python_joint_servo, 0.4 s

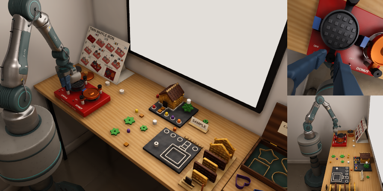R joints -29 29 128 -1 23 -159, 392 201 102, -1 -1 -100, 16 -99 1, 25. Torso joints 271. Base. Camera -185 -1105 1139, 53 56 -63, 73 -68 0
arm.servo_j([-0.511, 0.509, 2.237, -0.013, 0.402, -2.777])
arm.gripper.move(0.025)
torso.move(0.271)
base.move(0.000, 0.000, 0.000)

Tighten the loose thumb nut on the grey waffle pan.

arm.servo_j([-0.528, 0.500, 2.261, 0.006, 0.388, -1.804])
arm.gripper.move(0.011)
